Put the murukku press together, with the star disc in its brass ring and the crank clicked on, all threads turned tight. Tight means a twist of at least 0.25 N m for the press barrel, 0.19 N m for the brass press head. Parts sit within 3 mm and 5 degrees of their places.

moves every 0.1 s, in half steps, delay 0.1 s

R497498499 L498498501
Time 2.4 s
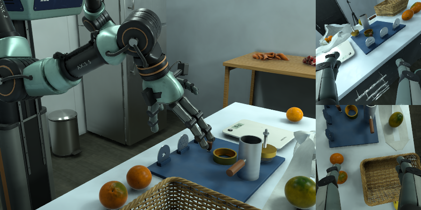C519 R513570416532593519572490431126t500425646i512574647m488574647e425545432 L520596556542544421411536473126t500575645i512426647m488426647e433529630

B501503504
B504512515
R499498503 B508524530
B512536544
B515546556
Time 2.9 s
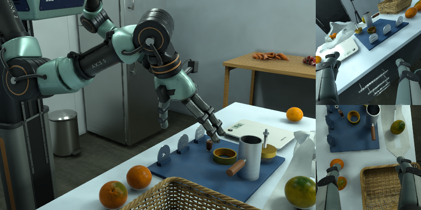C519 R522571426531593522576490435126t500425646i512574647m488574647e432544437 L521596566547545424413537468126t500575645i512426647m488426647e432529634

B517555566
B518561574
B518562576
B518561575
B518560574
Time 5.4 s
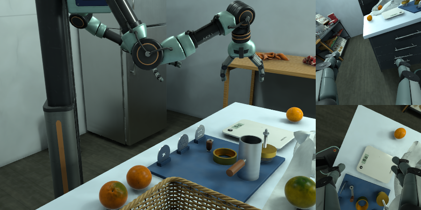C519 R575572539517594530596491475108t500437646i512562647m488562647e492546510 L515597668576544452436536432126t500575645i512426647m488426647e403529687

R443520450490508508500t500506500i500489500m500489500
R444520451490508508500t500506500i500488500m500488500
R444520451489510509500t500507500i500489500m500489500
R446520451489512509500t500507500i500489500m500489500
R446518453487510512500t500508500i500488500m500488500
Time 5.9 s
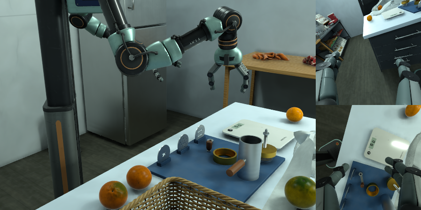C519 R561577527512597520595495468082t500447646i512545647m488545647e482548499 L515596667576544452436536432126t500575645i512426647m488426647e403529687

R444518451487510512500t500508500i500488500m500488500
R445518453487512510500t500509500i500488500m500488500
R445520453486512508500t500509500i500488500m500488500
R444520451485512510500t500509500i500488500m500488500
R444520451485512510500t500512500i500488500m500488500
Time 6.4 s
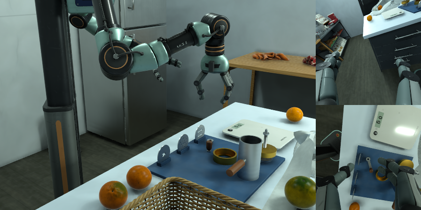C519 R546583514505600508591499459052t500459646i512528647m488528647e471547489 L515596667576544452436536432126t500575645i512426647m488426647e403529687

R444520451484512509500t500512500i500494500m500494500
R444520451486512508500t500512500i500495500m500495500
R445520453486512508500t500513500
R444520451486512508500t500508498i500492498m500492498
R444520451485512506500t500503500i500499500m500499500
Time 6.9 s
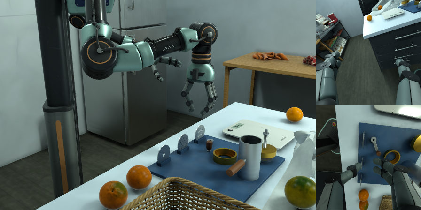C519 R532588502497600495586500449024t500477646i512518647m488518647e461542478 L515596667576544452436536432126t500575645i512426647m488426647e403529687

R444520451485512506500t500502500i500501500m500501500
R443520454485510506500
R442520452487510505500t500502500
R444520451489510504500
R447518454489508504500
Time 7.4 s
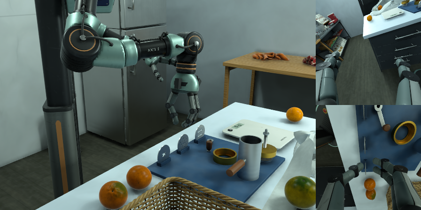C519 R518594489491598483581497441020t500480646i512518647m488518647e451534468 L515596667576544452436536432126t500575645i512426647m488426647e403529687

R450518457491506504500
R461514468493504503500
R475508480496504501500
R487504490
hold
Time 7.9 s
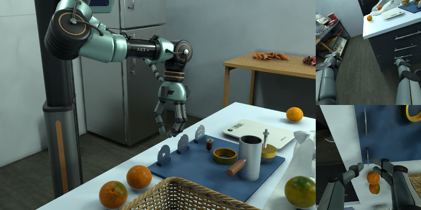C519 R508598481488597477578495437020t500481646i512518647m488518647e447524459 L515596667576544452436536432126t500575645i512426647m488426647e403529687

hold
hold
R497508497
R496520495498500501500
R493532494
R493538492t500504500i500496500m500496500
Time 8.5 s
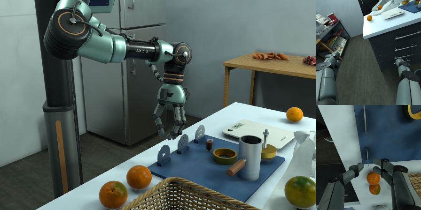C519 R508600480488596477578495437020t500481646i512518647m488518647e446525460 L515596667576544452436536432126t500575645i512426647m488426647e403529687

R494536491500498500500t500505500i500495500m500495500
R495530493t500505500i500495500m500495500
R496518495t500505500i500495500m500495500
R497510497t500505500i500495500m500495500
Rt500505500i500495500m500495500
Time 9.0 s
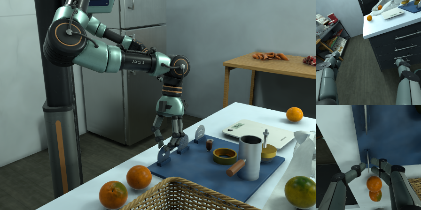C519 R507608478487596476578495438009t500486646i512513647m488513647e443530465 L515596667576544452436536432126t500575645i512426647m488426647e403529687

R500500500t500505500i500495500m500495500
Rt500505500i500494500m500494500
Rt500504499i500497499m500497499
Rt500509495i500493496m500493496
Rt500515492i500489494m500489494
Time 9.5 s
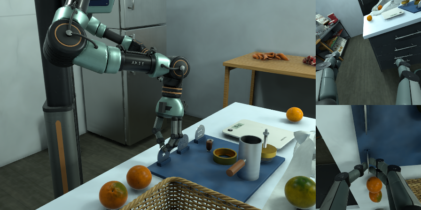C519 R507608478488596476578495438000t500491646i512507647m488507647e442530465 L515596667576544452436536432126t500575645i512426647m488426647e403529687

Rt500515491
Ri500488495m500488495
Rt500514493
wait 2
R498498501
hold
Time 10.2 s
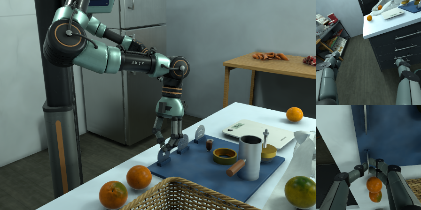C519 R507609478488596476578495438000t500493645i512506646m488507646e442530465 L515596667576544452436536432126t500575645i512426647m488426647e403529687

hold
R498492501
R500484500500502500500
R506470498502510495500
R514460498506520487500
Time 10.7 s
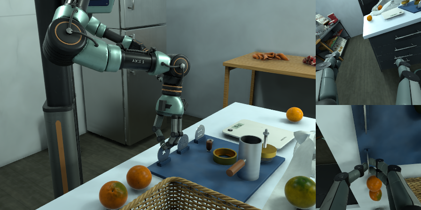C519 R507606478488596477577495437000t500493645i512506646m488507646e443529464 L515596667576544452436536432126t500575645i512426647m488426647e403529687

R530466501511534480500
R544478502517548474500
R548488500523556471500
R548494500523556471500
R543498500524556475500
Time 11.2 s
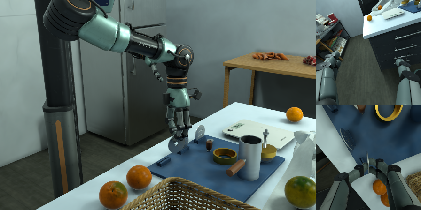C519 R516600478502600491548492412000t500493645i512506646m488506646e451510450 L515596667576544452436536432126t500575645i512426647m488426647e403529687

R541498501529556475500
R539500501530556479500
R539502501533556480500
R539502500534554484500
R539502500535552486500
